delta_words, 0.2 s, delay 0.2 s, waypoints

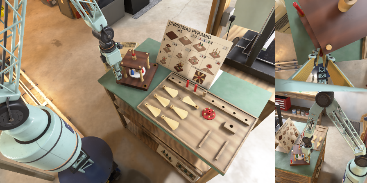R -245 835 737, 0 100 0, 55 0 -83, 12. Base. Camera 903, -11 81 58, 99 13 0

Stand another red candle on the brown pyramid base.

R down 1 tipaway 0 open 13 B500500500
